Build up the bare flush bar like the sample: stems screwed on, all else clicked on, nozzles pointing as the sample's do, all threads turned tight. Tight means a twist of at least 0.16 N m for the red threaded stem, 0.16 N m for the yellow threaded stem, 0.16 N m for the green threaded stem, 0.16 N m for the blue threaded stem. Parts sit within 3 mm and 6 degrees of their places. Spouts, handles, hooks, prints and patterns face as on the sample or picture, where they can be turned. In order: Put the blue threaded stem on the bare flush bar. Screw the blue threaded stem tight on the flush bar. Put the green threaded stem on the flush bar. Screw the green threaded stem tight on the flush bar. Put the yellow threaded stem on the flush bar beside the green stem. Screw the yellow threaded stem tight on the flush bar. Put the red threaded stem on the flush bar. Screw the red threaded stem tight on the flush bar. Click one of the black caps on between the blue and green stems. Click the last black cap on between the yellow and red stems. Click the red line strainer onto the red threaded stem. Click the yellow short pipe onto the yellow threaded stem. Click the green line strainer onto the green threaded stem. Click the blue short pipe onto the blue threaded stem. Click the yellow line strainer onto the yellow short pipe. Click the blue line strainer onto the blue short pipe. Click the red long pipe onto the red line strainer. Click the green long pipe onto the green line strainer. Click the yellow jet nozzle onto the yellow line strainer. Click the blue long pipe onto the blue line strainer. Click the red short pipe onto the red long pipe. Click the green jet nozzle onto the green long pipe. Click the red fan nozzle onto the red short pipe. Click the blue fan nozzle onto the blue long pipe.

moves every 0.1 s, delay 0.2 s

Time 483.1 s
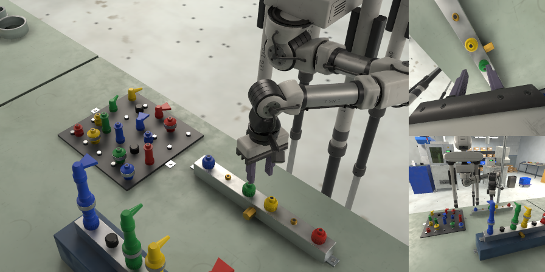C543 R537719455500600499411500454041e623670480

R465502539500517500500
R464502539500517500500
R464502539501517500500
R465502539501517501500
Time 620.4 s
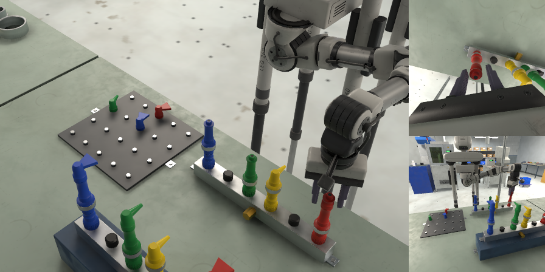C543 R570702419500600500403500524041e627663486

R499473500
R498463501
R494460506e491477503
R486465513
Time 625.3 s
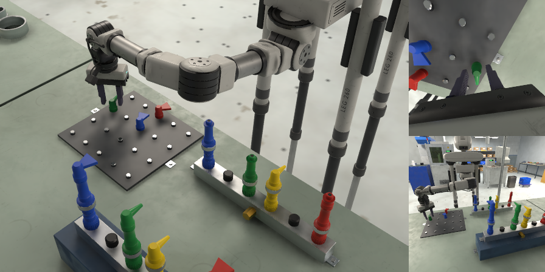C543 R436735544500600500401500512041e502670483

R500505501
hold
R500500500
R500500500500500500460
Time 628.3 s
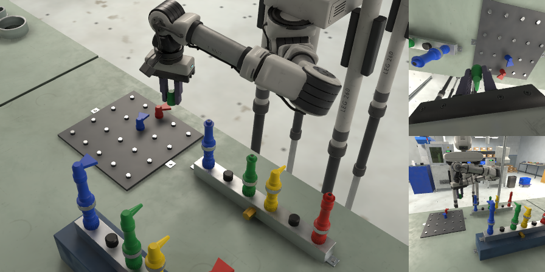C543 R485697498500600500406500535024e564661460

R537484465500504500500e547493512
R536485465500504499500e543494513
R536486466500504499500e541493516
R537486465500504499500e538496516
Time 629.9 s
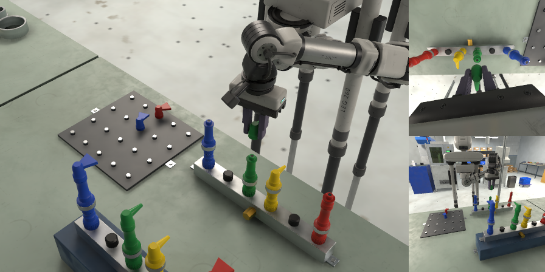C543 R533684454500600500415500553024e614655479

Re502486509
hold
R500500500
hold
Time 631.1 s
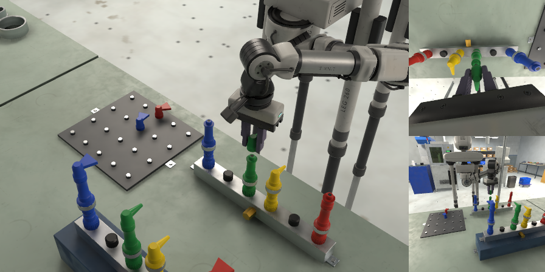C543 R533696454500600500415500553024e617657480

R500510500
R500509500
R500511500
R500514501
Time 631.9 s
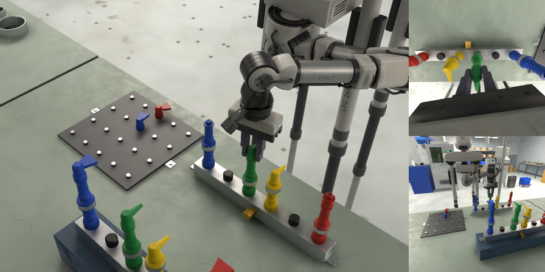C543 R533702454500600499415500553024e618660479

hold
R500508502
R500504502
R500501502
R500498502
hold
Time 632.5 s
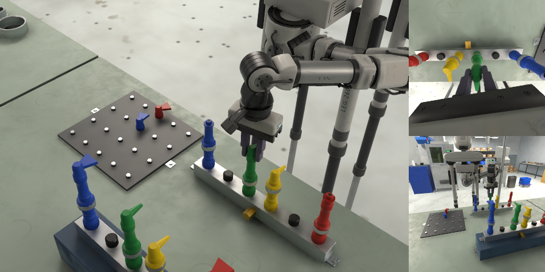C543 R533702454500600499415500553024e618660479

hold
R500498502501501500516
hold
hold
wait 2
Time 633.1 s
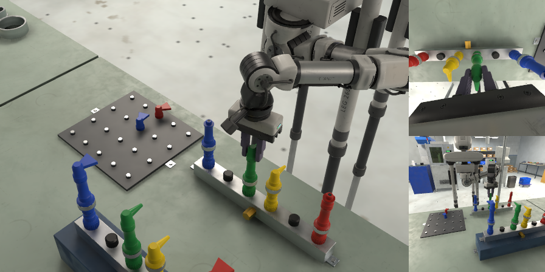C543 R533702454500600500415500553024e618660479

hold
hold
hold
R500494500
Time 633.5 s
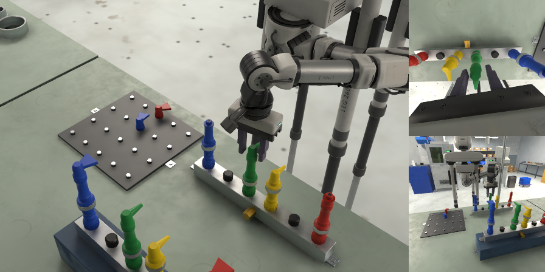C543 R533702454500600500416500554040e618660479

R500485500
R499475501500498500500
R498468502500495500500
R495470507500490500500e493477507
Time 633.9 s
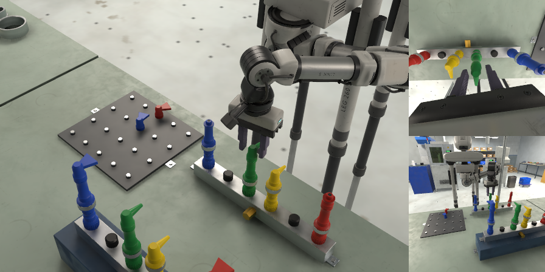C543 R533699454500600500416500554040e617659480

R490479514499485500500e492481505
R485489519499482500500e490493497
R483497522500482500500e489499492
R483501523500482500500e489504489
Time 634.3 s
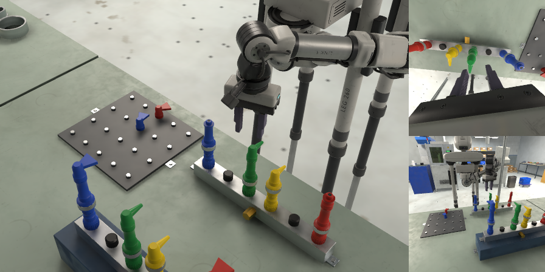C543 R530686459500600499407500538040e615651482

R483503524500482500500e489500492
R483505523500481500500e488498494
R483506523500481500500e487500492
R483506523500482501500e487497494
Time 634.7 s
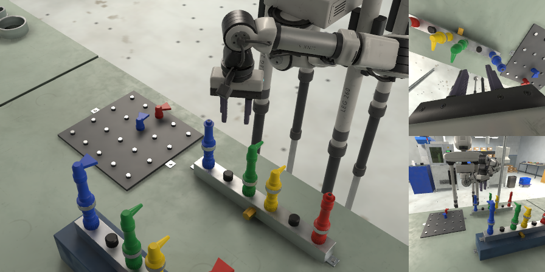C543 R523687469500600500401501511040e610651478

R483507523500482501500e488492497
R483508523500481500500e485497493
R484508522500481500500e483502490
R483508522500482501500e481506488
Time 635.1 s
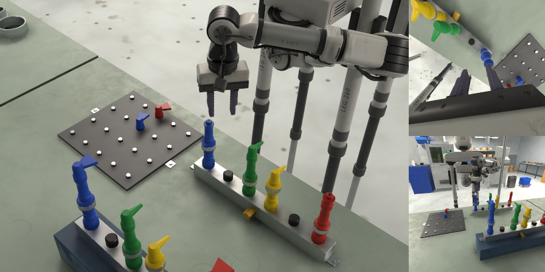C543 R515690479500600499401500484040e604648476

R483508522500482501500e481504489
R483509522500481500500e478505488
R484509522500481500500e478502490
R484509523500482500500e477504490
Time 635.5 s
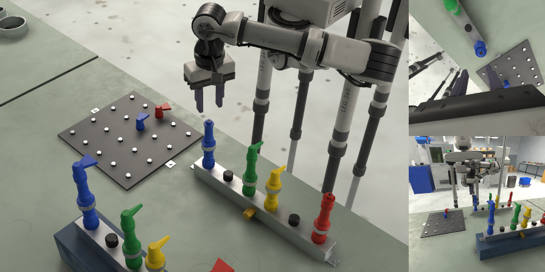C543 R508693488500600500410500457040e596650471

R484508523500482501500e476504491
R483509523500481501500e474505491
R483509522500481500500e472503492
R484509522500481500500e471505492
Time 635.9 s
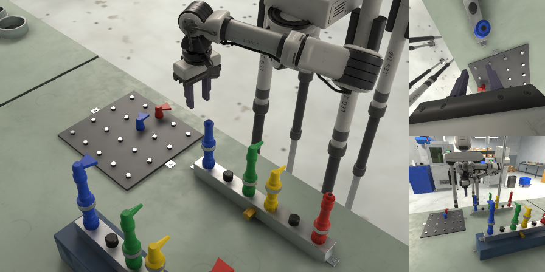C543 R501697498500600500425500434040e586651467

R484509522500482501500e472504494
R484509522500482501500e470508494
R483509522500481500500e469506496
R483510522500481500500e468506497
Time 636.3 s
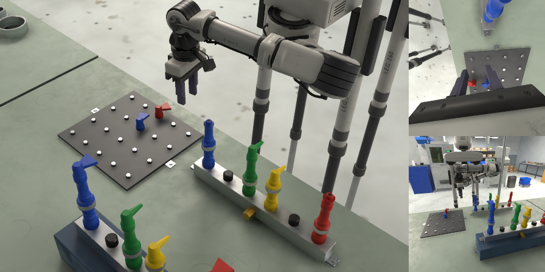C543 R494701507500600500446500416040e573652464

R484511522500482501500e470502500
R484511522500482501500e471502501
R485511521500481500500e469507501
R484512521500481500500e470504502
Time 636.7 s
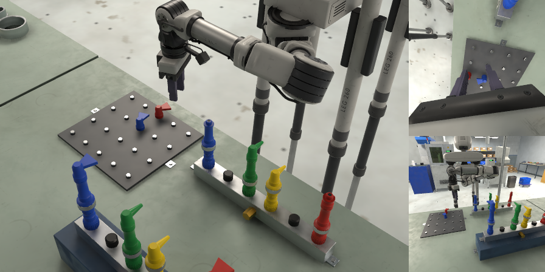C543 R487706517500600500471500404040e559654463

R484513521500482501500e470507502
R485514521500482501500e471509503
R486516520500481501500e473505506
R486517518500481500500e477497508
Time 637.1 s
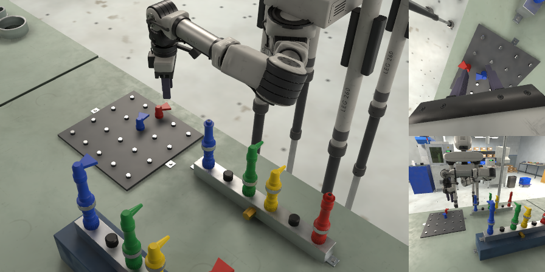C543 R480711526500600500498500400040e546656464

R487518517500482500500e477499508
R489521515500482501500e477513504
R491524512500482501500e480519501
R494525509500485501500
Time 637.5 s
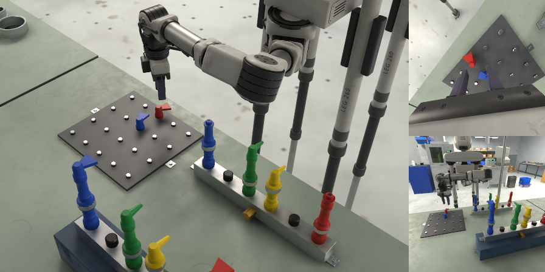C543 R475718533501600500522500403040e535657467

R497523504500490500500
R500517501500495500500
R500508500
R500502500
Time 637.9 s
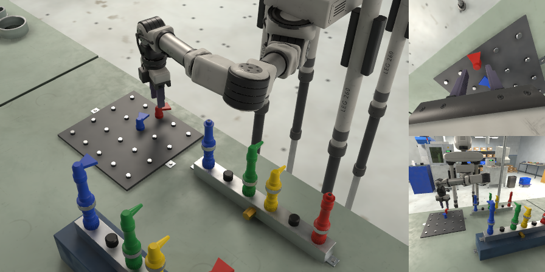C543 R472729537501600500544500410040e528663467

hold
hold
R500507500500501500500
R501514500
R501519501500501500500
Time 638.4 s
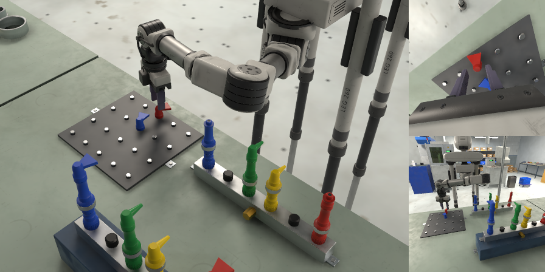C543 R472730537500600500544500410040e528664467

R500520501
R500517500
R500511500
R500505500
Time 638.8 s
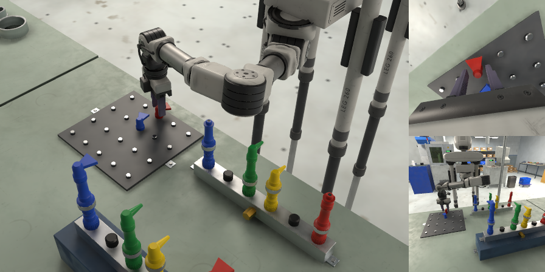C543 R472736537500600500543500410040e527667467

hold
hold
R500500500500500500460
hold
hold
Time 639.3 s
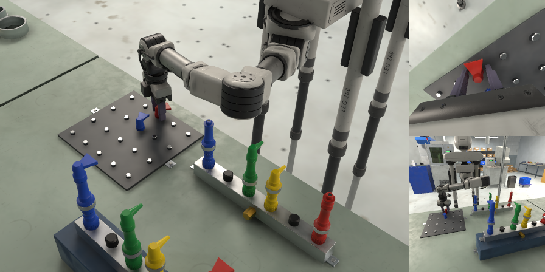C543 R472740537500600500543500410040e526668467

hold
hold
hold
R500498500
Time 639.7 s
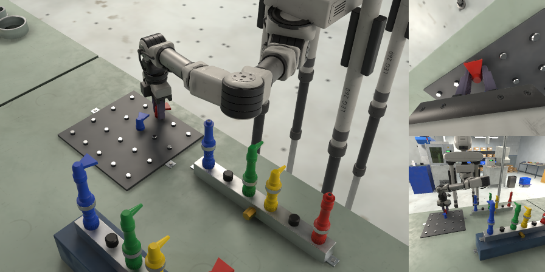C543 R472740537500600500543500410024e526668467

R500489500
R501478498
R505467494500499500500
R510460488500497500500
R517459479500496500500e534487491
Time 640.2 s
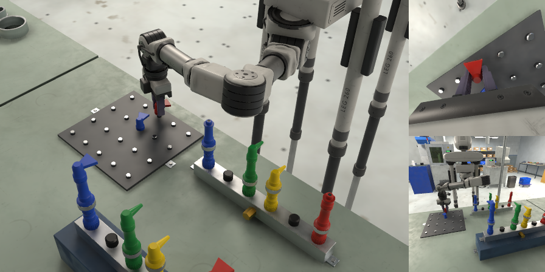C543 R472737537500600500543500410024e527666467

R523463472500497499500
R527468466500497499500
R530472463500497500500
R532476461500496500500
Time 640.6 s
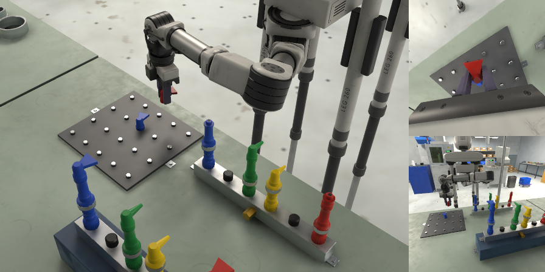C543 R478721530499600500547500412024e541660464

R533479460500496499500e555507495
R533481460500497499500
R533483459500497499500
R534484458500496499500e556500509
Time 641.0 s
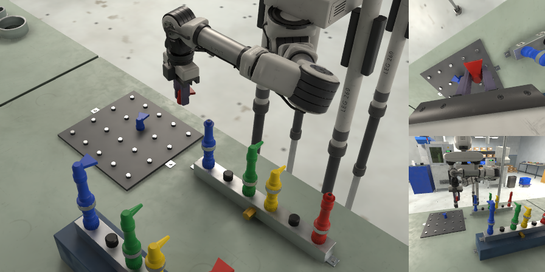C543 R491709514499600500551500414024e566660460

R534484458500496499500e556494515
R534484459500497500500e554490521
R533484459500497500500e549490523
R534484458500496499500e541495521
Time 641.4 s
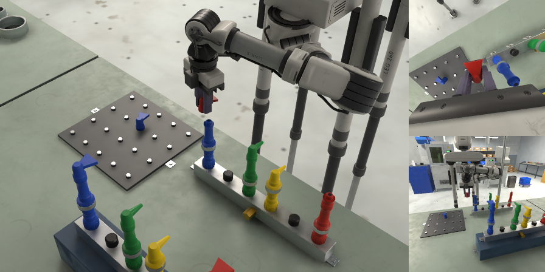C543 R507701494500600500556500417024e590661464

R534484458500496499500e537491524
R533484459500497500500e532492523
R534483459499497500500e526497519
R534484459499497499500e523491521
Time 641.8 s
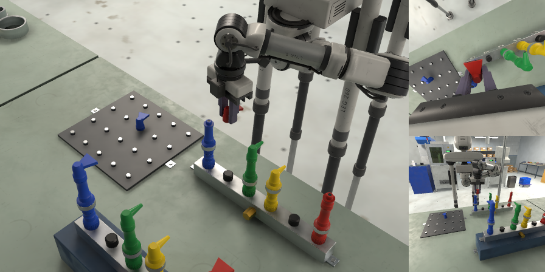C543 R520695479500600501560501420024e609658474

R534484458500496499500e518490519
R534484459500496500500e513496513
R533484459499497500500
R533485459499497499500e506493510
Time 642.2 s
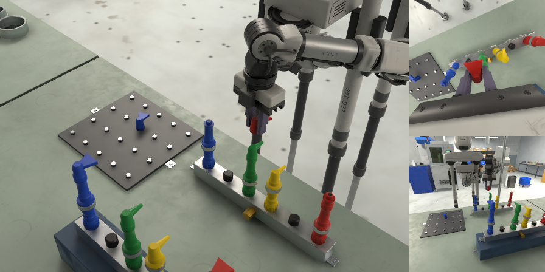C543 R535687461500600500563500422024e619655482

R534485458500496499500e504486512
R534485458500496500500e501489507
R534487458499497500500
R534491458499497499500
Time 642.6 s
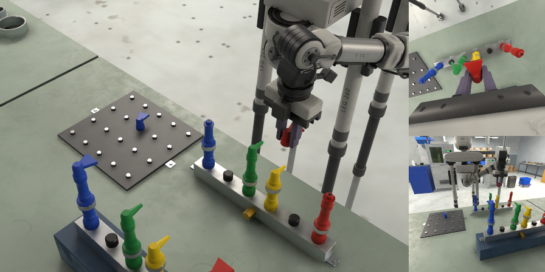C543 R551680441500600501568501426024e622653487

R532495460499497499500
R523503470499497500500
R514509481500498500500
R506508491
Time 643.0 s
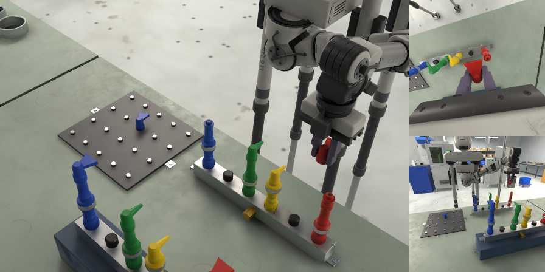C543 R565675426500600501571501429024e621652486

hold
hold
hold
hold
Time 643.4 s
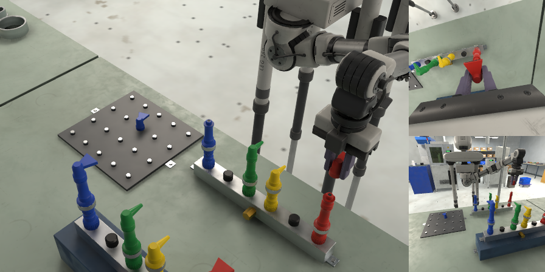C543 R570678418500600501572501431024e620653485

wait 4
R499509500
R499519500
R500528500
R500530501
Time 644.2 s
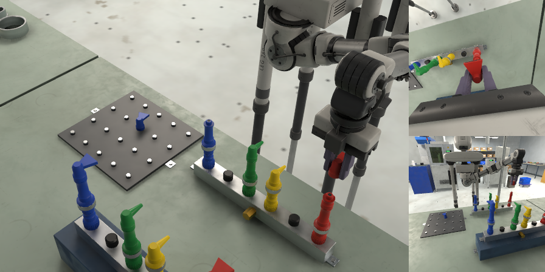C543 R570679419500600500572500431024e621654485

R500525501
R500518500
R500513500
R500511500e502498503
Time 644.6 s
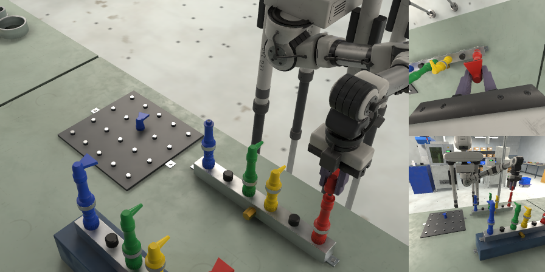C543 R570691419500600500572500431024e624660485

R500509500e501493505
R500512500e502495505
R500516500
R499518500
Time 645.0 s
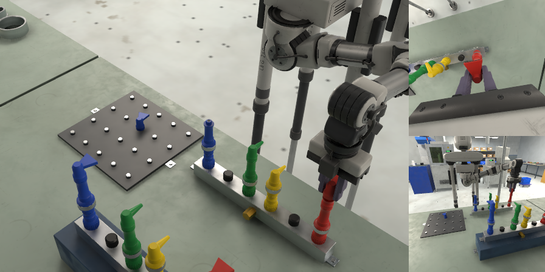C543 R570694419500600500573500431024e625659486

R499517500
hold
hold
R500510501
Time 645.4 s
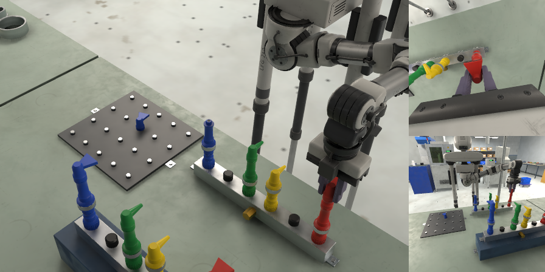C543 R570696419500600499573499431024e625659487

R500506502
R500502502
R500498502
hold
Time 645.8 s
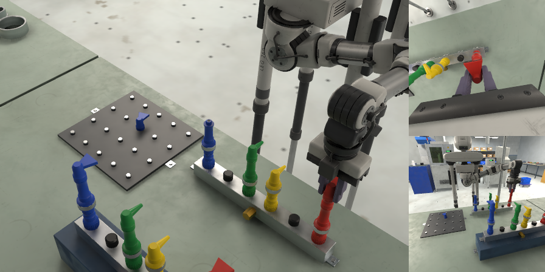C543 R570696419500600499573499431024e625659487

hold
R499498502501500500516
hold
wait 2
R500498501
